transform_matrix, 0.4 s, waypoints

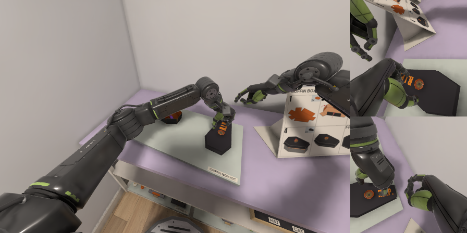R 541 -243 182, 0 0 -100, 91 42 0, 0, tips 33 78 95, 29 110 121, 5 41 64, -10 38 59, -22 37 54. L 514 -148 93, 0 0 -100, -41 91 0, 34, tips 15 -13 125, 15 -81 126, 6 -44 74, -10 -41 66, -21 -39 59. Base. Head 8 41. Camera 106 9 484, 74 10 -66, 14 -99 0
right matrix: -0.416 0.909 0.003 0.541 0.909 0.416 -0.002 -0.243 -0.003 0.002 -1.000 0.182; gripper: 0.000; thumb: 0.033 0.078 0.095; index: 0.029 0.110 0.121; middle: 0.005 0.041 0.064; ring: -0.010 0.038 0.059; little: -0.022 0.037 0.054
left matrix: -0.910 -0.414 -0.003 0.514 -0.414 0.910 -0.003 -0.148 0.003 -0.001 -1.000 0.093; gripper: 0.034; thumb: 0.015 -0.013 0.125; index: 0.015 -0.081 0.126; middle: 0.006 -0.044 0.074; ring: -0.010 -0.041 0.066; little: -0.021 -0.039 0.059
base: 0.000 0.000 0.000
head: 0.138 0.719

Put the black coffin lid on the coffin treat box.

right index: 0.029 0.109 0.122; middle: 0.005 0.040 0.064; ring: -0.010 0.037 0.059; little: -0.022 0.037 0.055
left matrix: -0.912 -0.411 -0.004 0.511 -0.411 0.912 -0.009 -0.158 0.007 -0.007 -1.000 0.076; thumb: 0.015 -0.013 0.124; middle: 0.006 -0.044 0.073
